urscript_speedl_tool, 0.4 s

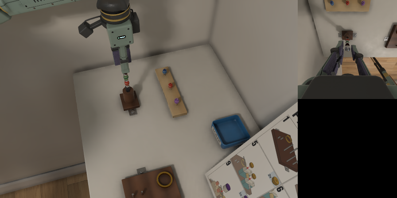R -84 522 497, 0 100 0, 26 0 -97, 22. Camera 1495, -3 81 59, 100 4 0

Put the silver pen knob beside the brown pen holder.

speedl(in_tool([0.000, 0.000, 0.000, 0.00, 0.00, 0.00]), a=5)
rq_move(254)
